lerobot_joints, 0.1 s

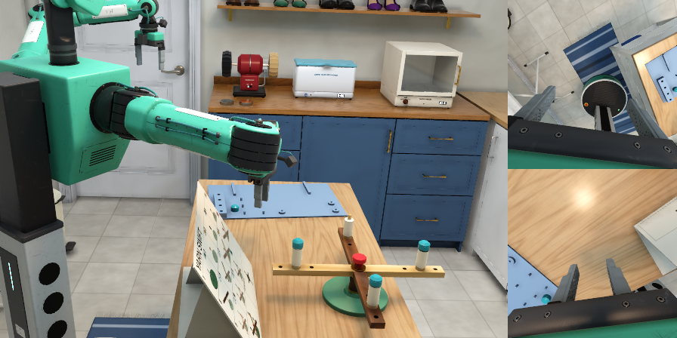R joints 76 96 -90 130 -98 79 -70, 347 -447 158, -1 0 -100, -97 -25 1, 42. L joints 121 43 -102 95 -67 98 -129, 568 251 431, 0 0 -100, 0 -100 0, 110. Torso joints 728. Base. Camera -814 -1265 818, 75 55 -37, 60 -80 4
{"right_j1.pos": 75.7, "right_j2.pos": 95.7, "right_j3.pos": -90.2, "right_j4.pos": 130.2, "right_j5.pos": -97.6, "right_j6.pos": 78.6, "right_j7.pos": -69.6, "right_grip.pos": 39, "left_j1.pos": 120.7, "left_j2.pos": 43.3, "left_j3.pos": -102.5, "left_j4.pos": 95.5, "left_j5.pos": -67.5, "left_j6.pos": 97.6, "left_j7.pos": -128.9, "left_grip.pos": 100, "t1.pos": 728.0, "forward.pos": 0.0, "left.pos": 0.0, "turn_left.pos": 0.0}

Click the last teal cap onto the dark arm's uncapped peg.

{"right_j1.pos": 74.5, "right_j2.pos": 87.1, "right_j3.pos": -89.5, "right_j4.pos": 129.6, "right_j5.pos": -99.4, "right_j6.pos": 78.9, "right_j7.pos": -62.0, "right_grip.pos": 39, "left_j1.pos": 120.7, "left_j2.pos": 43.4, "left_j3.pos": -102.5, "left_j4.pos": 95.5, "left_j5.pos": -67.4, "left_j6.pos": 97.6, "left_j7.pos": -128.9, "left_grip.pos": 100, "t1.pos": 728.1, "forward.pos": 0.0, "left.pos": 0.0, "turn_left.pos": 0.0}
